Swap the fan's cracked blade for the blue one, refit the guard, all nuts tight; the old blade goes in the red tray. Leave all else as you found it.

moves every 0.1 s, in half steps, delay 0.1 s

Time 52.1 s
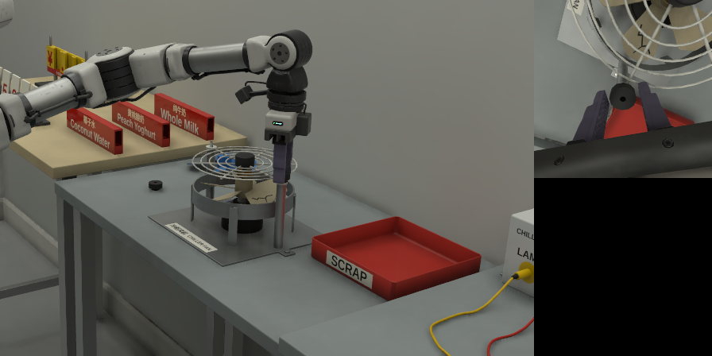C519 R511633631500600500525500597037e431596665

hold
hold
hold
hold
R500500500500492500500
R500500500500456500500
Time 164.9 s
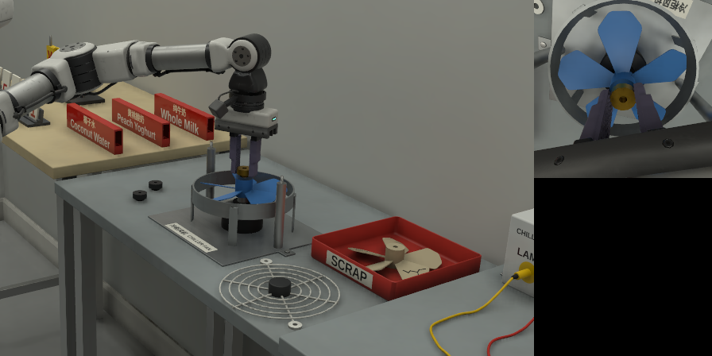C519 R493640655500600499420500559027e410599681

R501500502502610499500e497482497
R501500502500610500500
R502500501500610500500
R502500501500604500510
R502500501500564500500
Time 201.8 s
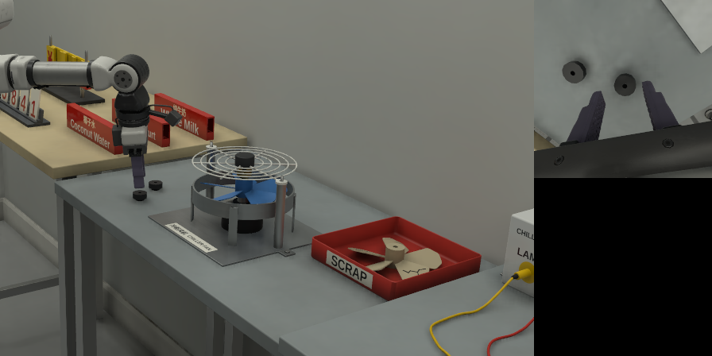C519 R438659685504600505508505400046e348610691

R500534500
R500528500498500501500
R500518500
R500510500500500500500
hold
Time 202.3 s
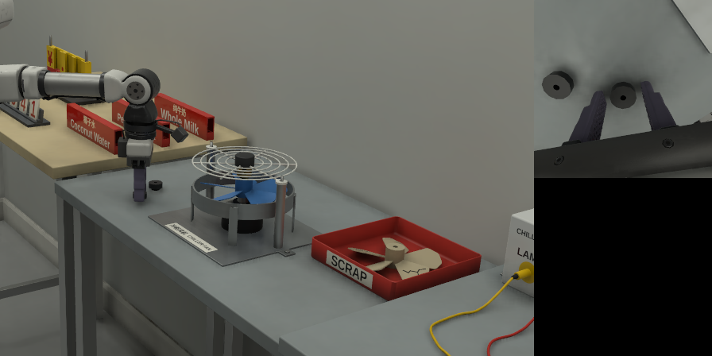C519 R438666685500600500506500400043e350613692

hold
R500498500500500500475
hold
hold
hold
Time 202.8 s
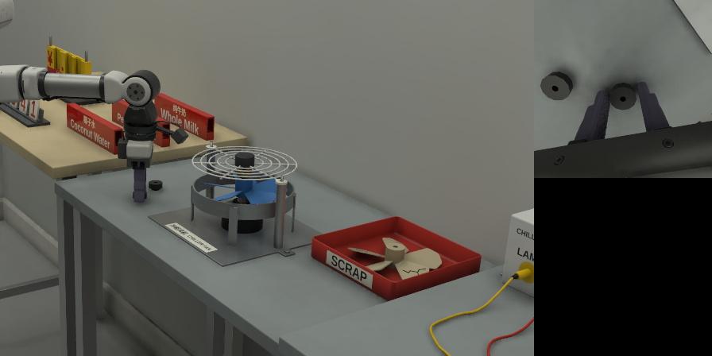C519 R438666685500600500506500400028e350612692

hold
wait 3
R500486500
R500468500
R505444496
R510426491500502500500
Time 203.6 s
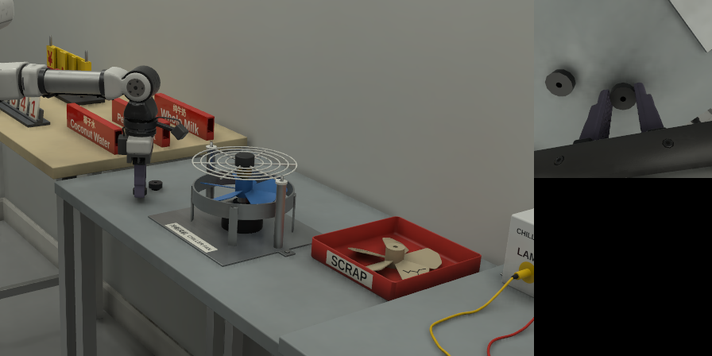C519 R438662685500600500506500400028e350609692

R522416482
R534412474500502500500
R545416467e552428492
R555422458500502500500e557426489
R563432450e569442487
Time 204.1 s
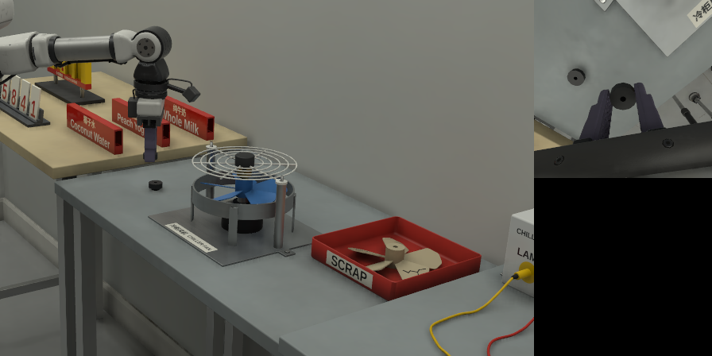C519 R447639679500600500505500400028e362593690

R568444446
R572452445500502500500
R574458443
R577466440e587482478
R579474439499502498500e591496477
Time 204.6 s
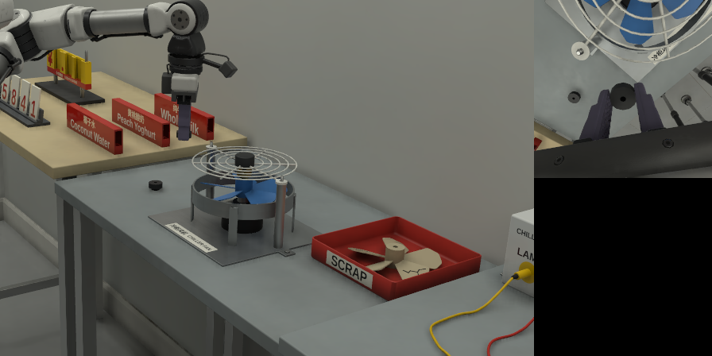C519 R466625664499600500503500400028e385584686

R581480439e592498473
R580484437
R580490437502502499500
R582496436
R583502438
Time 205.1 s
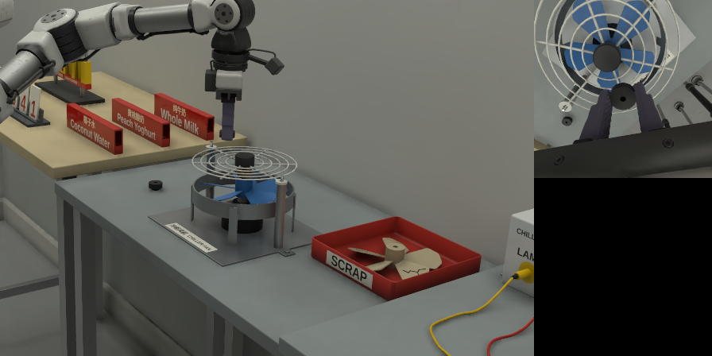C519 R489620648499600500501500400028e410582675

R581508439499502498500
R575518442
R565526449
R544532465
R522536482
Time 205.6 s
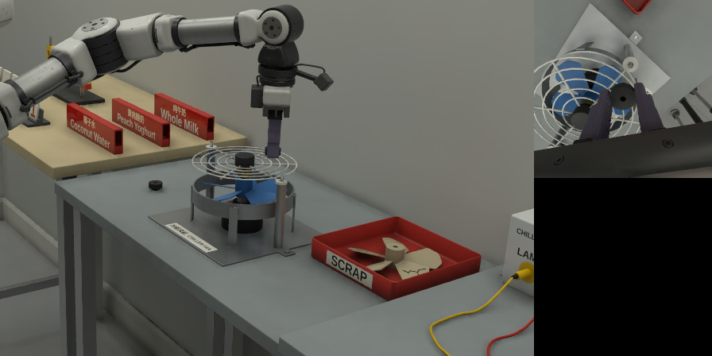C519 R510626632499600500500500400028e428585663

R509528495
R502520499
R500516500
R500514500
R500508500
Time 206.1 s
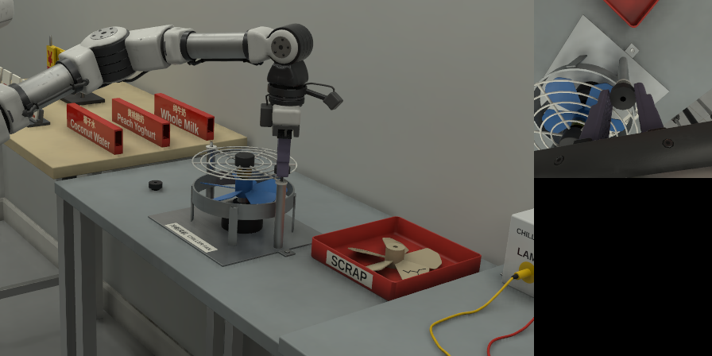C519 R511631631500600500501500400028e429587663

hold
hold
R500502500
R500504500500508500500
R500504500500544500500
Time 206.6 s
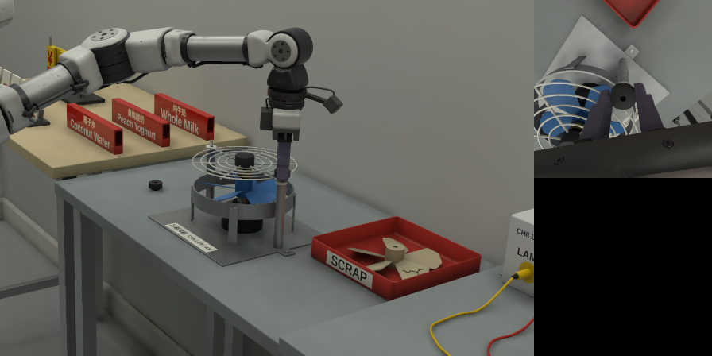C519 R511632631500600500498500400028e429588663

R500504500500580500500
R500504500500598500500
R500504500500602500500
R498504501501602502500
R498504501501602502500
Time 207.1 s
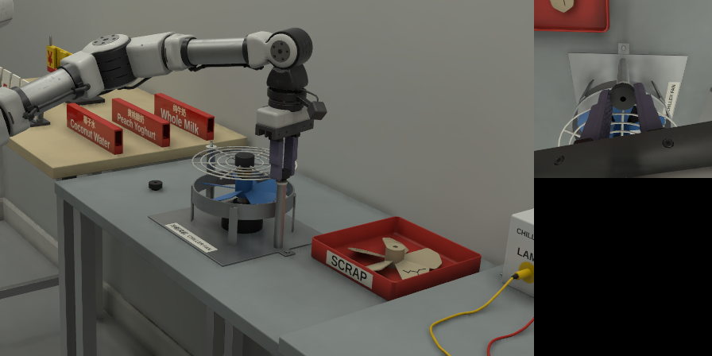C519 R511632631500600500423500436027e429591664

R498504501500602500500
R498504501500602500500
R498504501500604500500
R498504501500604500500
R498504501502602499500
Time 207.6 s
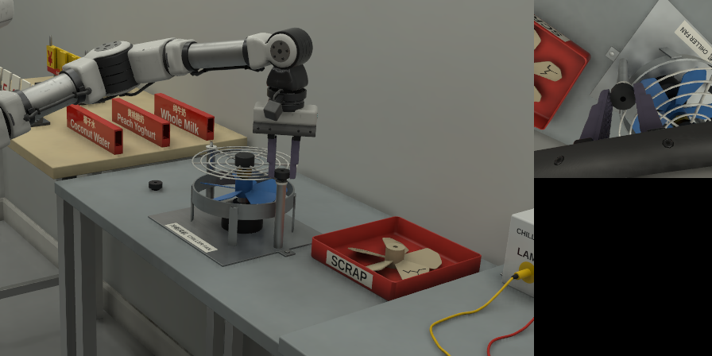C519 R511632631500600500403500525027e430594664

R498504501502602499500e498494501
R498504501500602500500
R498504501500602500500
R498504501500602500500
R498504501500604500500
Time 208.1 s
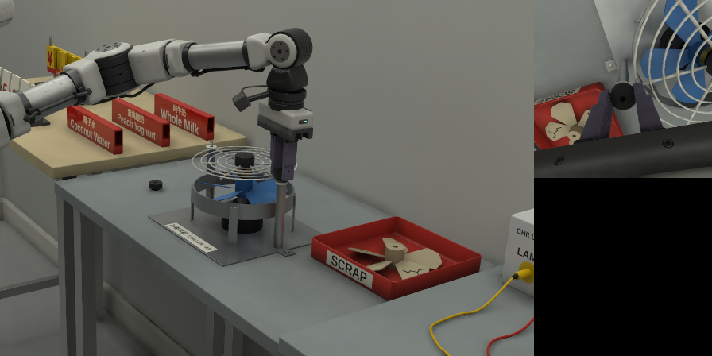C519 R511632631500600500464500593027e430595664

R498504501500604500500
R498504501500596500510
R498504501500560500500
hold
hold
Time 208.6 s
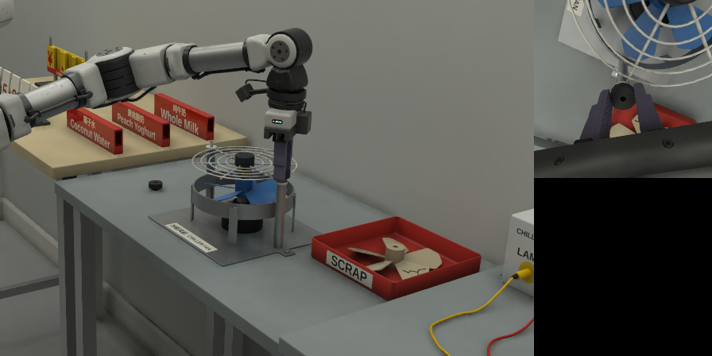C519 R510633631500600500528500596037e431596665

R501500502500500500500
hold
hold
hold
R500500500500458500500
R500500500500414500500
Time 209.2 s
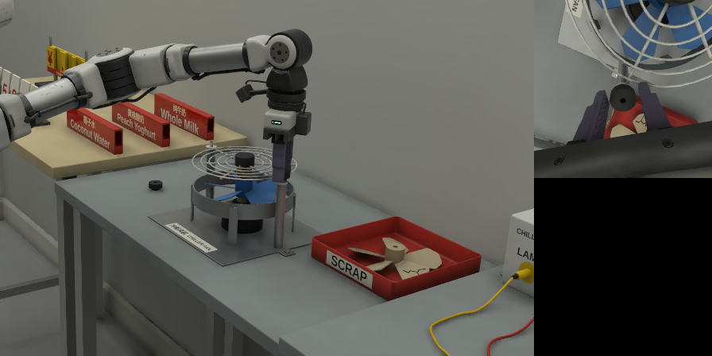C519 R510633631500600500516500599037e431596665

R500500500500396500500
R500500500500396500500
R500500500500396500500
R500498500500396500500
R500498500500396500500
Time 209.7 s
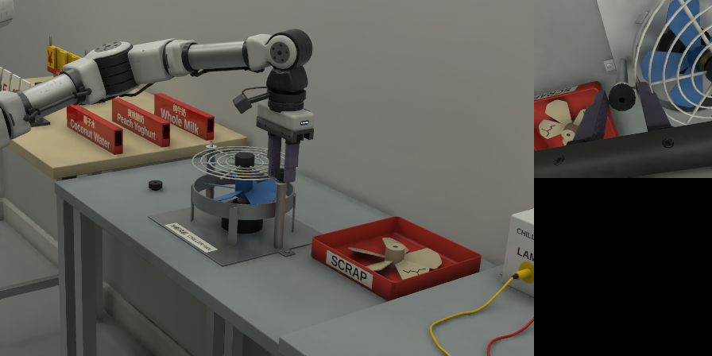C519 R510632631500600500427500569037e430593664

R500500500500396500500
R500500500500396500500
R500500500499396498500
R500500500499396498500
R502500499500396500500
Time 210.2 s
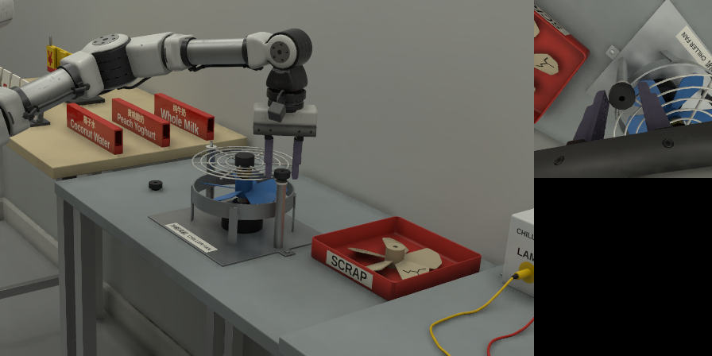C519 R510632631500600500402500478037e429590664

R502498499500394500500
R500500500500394500500
R498500501500396500500
R500500500500396500500
R502498499499396498500
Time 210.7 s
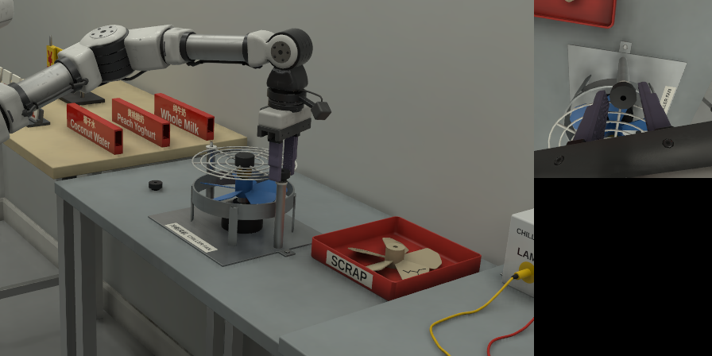C519 R510632631500600500465500407037e428585663

R500500500499396498500
R500498500500396500500
R500500500500396500500e501500498
R500500500500396500500
R500500500500396500500
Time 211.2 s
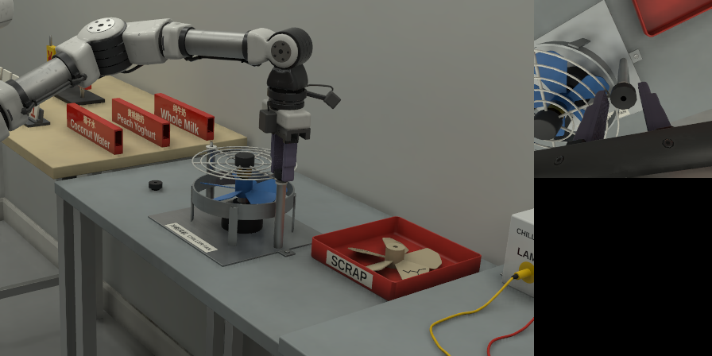C519 R510633631500600500558500418037e427583662

R500498500500396500500e501502502
R499500498500396500500
R500502500500396500500e499496498
R500498500500396500500e501506502
R500500500500396500500
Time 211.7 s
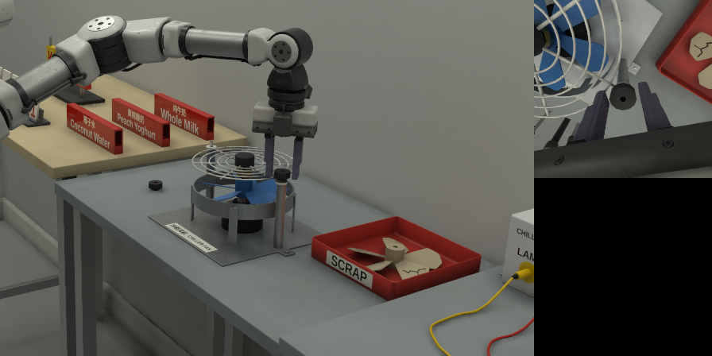C519 R510632631500600500599500512037e427583662

R501502502500396500500e498494499
R500498500500396500500
R500498500500402500500
R502500499500438500500
hold
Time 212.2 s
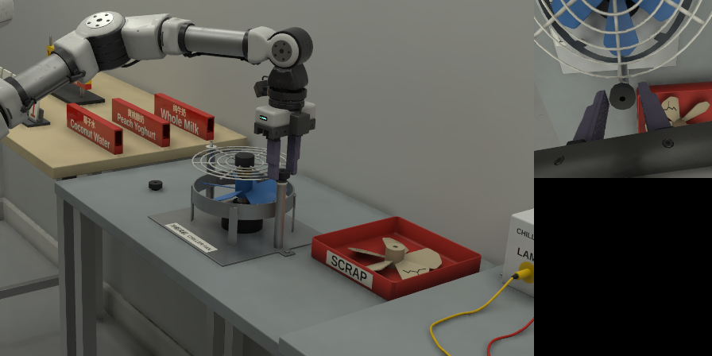C519 R511632631500600500564500577037e427580661

R500500500
R498500501500500500481
hold
R500500500
hold
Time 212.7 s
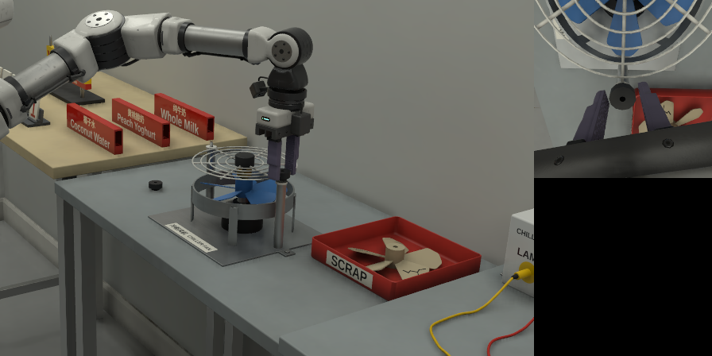C519 R510632631499600500563500578029e427579661

hold
hold
R502500499499508498500
R502500499500544500500
R502500499500582500500
R502500499499600498500
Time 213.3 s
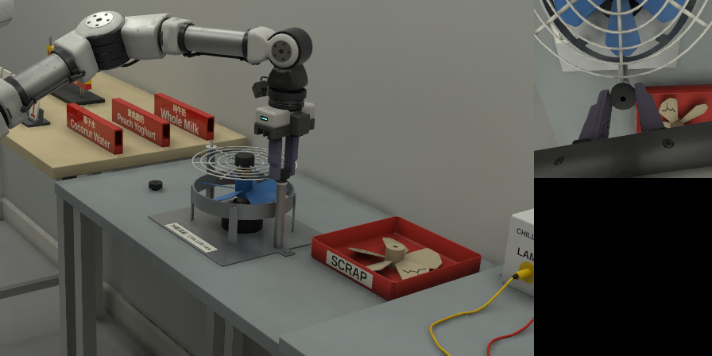C519 R510632631499600500579501562029e427581661

R500500500500606500500
R500500500500606500500
R500500500500604500500
R500500500500604500500
R500500500500604500500
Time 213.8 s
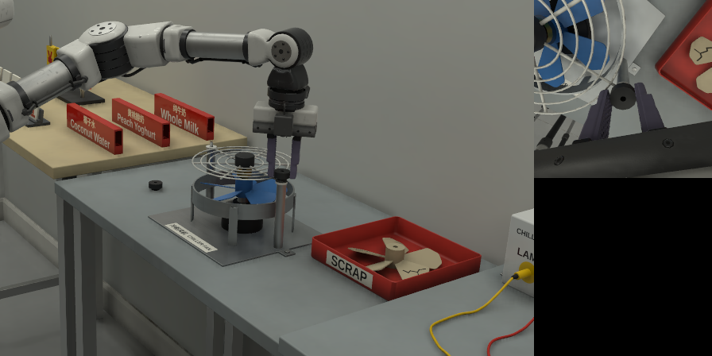C519 R511632631500600500595500469029e428586663

R500500500500604500500
R500500500500604500500
R500502500500606500500
R500502500500606500500
R498502501500604500500
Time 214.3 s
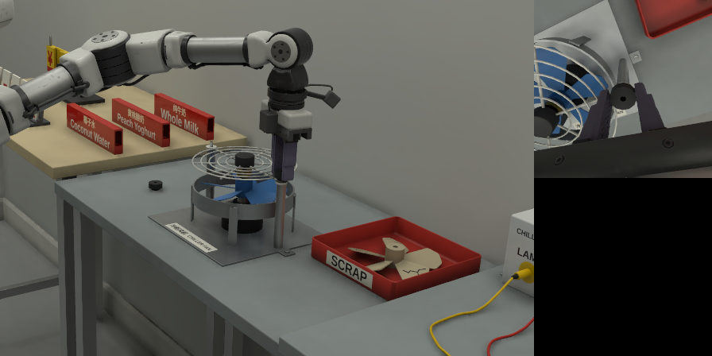C519 R511632631500600500527500404029e429590664

R498502501500604500500
R498502501501604502500
R498502501501604502500
R498502501500604500500
R499502502500604500500
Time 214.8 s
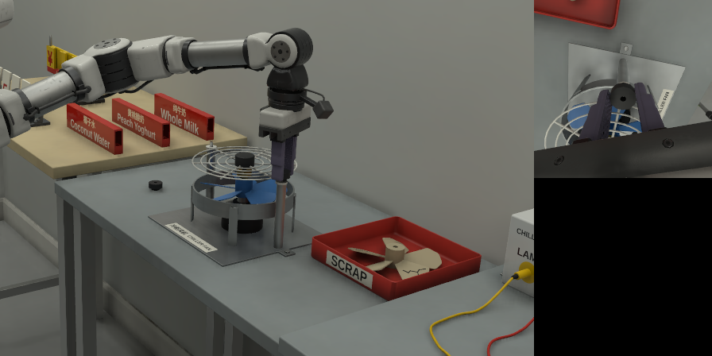C519 R511632631500600500435500424029e430593664

R499502502501604502500
R501502502500604500500e498498501
R501502502500604500500
R501502502502604499500
R501502502502604499500
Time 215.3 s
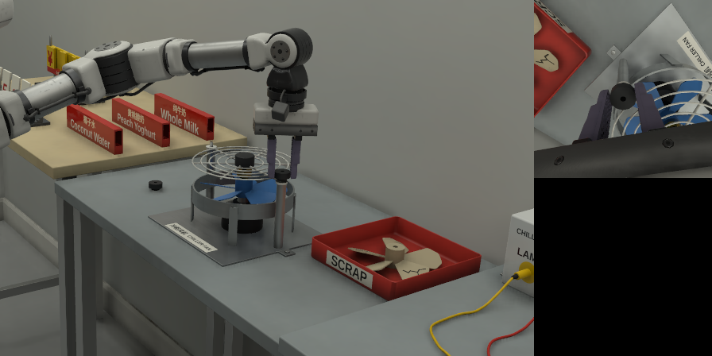C519 R511632631500600500401500511029e430594664

R501502502500604500500
R501502502500604500500e500500500
R501502502502606499500e496484499
R501502502500606500500
R501502502500604500500
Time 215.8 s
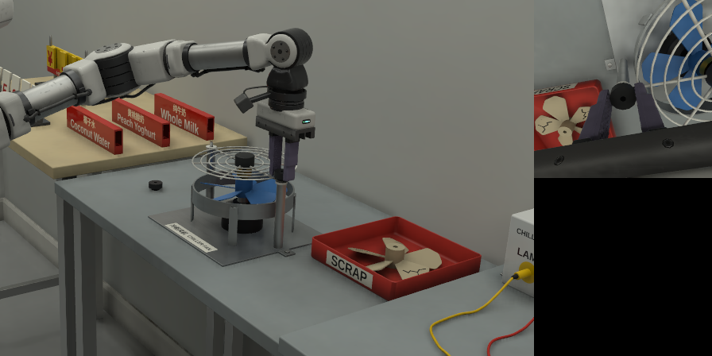C519 R510632631500600500454500589029e430594664

R501502502500604500500
R501502502500596500510
R500502500500560500508
R502502499500522500500
hold
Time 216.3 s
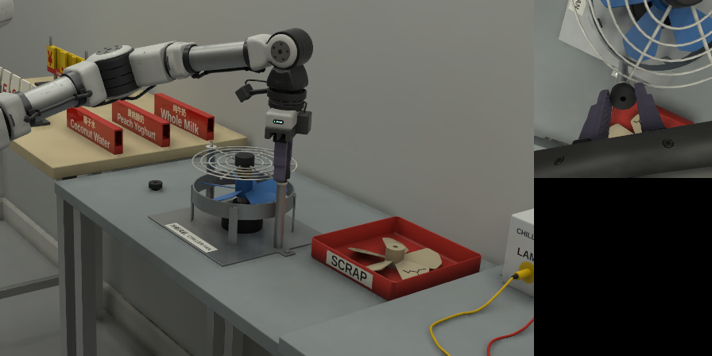C519 R510632631500600500528500596029e431595664

hold
R500500500
hold
hold
R500500500500454500500
R500500500500410500500
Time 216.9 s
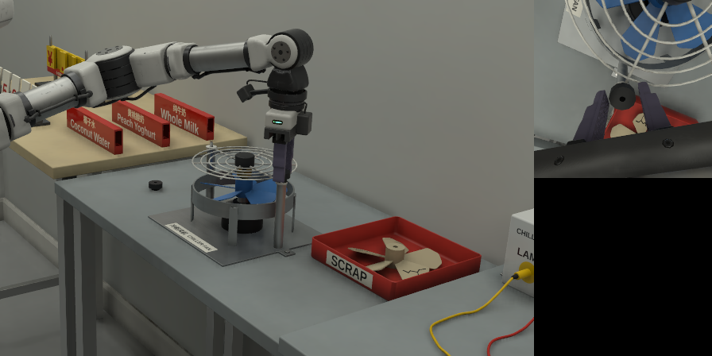C519 R511632631500600500515500599037e431595664

R500500500500392500500
R500498500500390500500
R500498500500390500500
R500500500500390500500
R500500500500390500500
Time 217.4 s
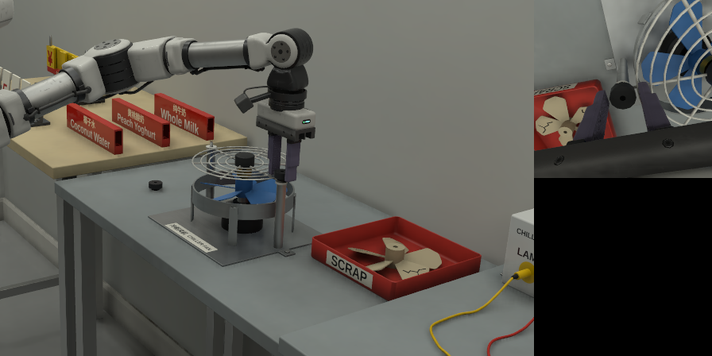C519 R511632631500600500423500564037e430592664

R500500500500392500500
R500500500500392500500
R500500500500390500500
R500498500500390500500
R500500500500390500500
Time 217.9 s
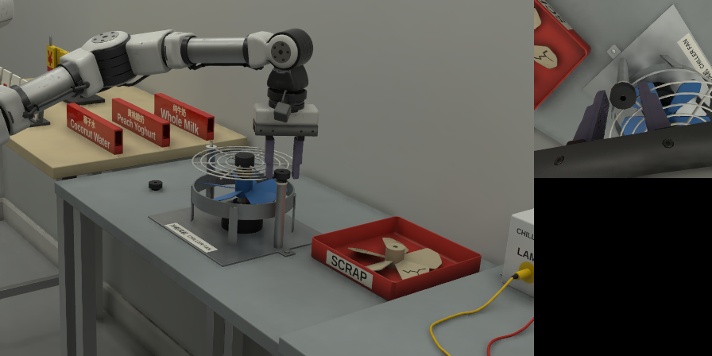C519 R511632631500600500409500458037e429588663

R500500500500390500500
R500500500500392500500
R500498500500392500500
R500500500500390500500
R500500500500390500500
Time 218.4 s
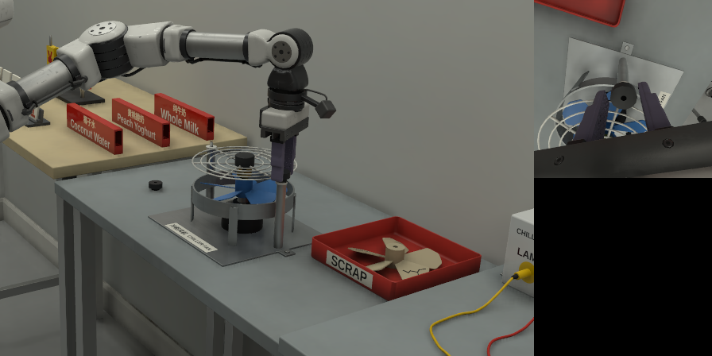C519 R511632631500600500479500402037e427583662

R500500500500390500500e498500501
R500500500502390499500
R500500500500390500500e500500500
R499498498499392498500e501504502
R500500500500392500500
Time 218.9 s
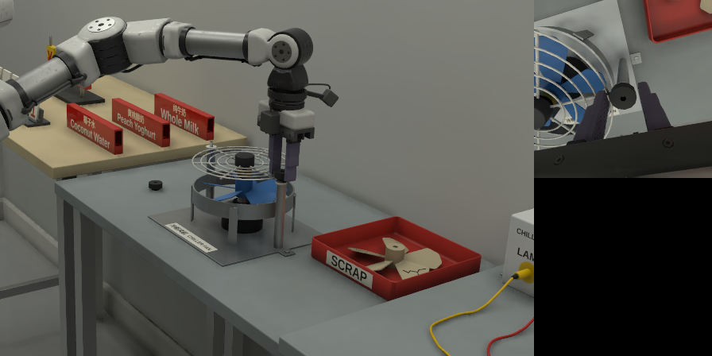C519 R511632631500600500573500431037e427583662

R500500500500390500500e502500499
R500500500500390500500e502504501
R500502500500390500500
R500500500500390500500e500500500
R500498500500390500500e501506502
